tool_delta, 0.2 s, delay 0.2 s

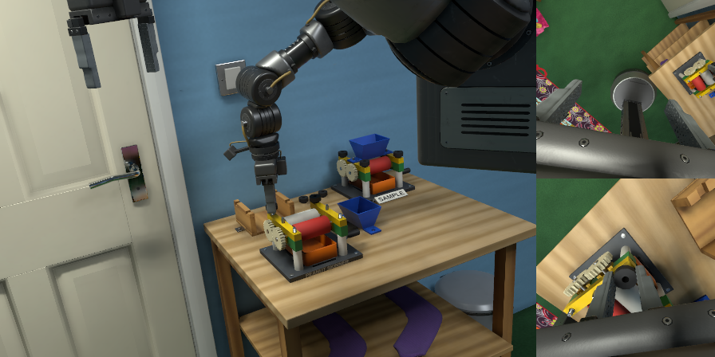R -48 481 1142, 0 100 0, 5 0 100, 27. L -228 92 790, 0 100 0, 53 0 85, 110. Base. Camera 611, -4 34 94, 99 12 0

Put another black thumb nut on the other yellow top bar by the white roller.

R500500504500500500491 L501500500 B500500500
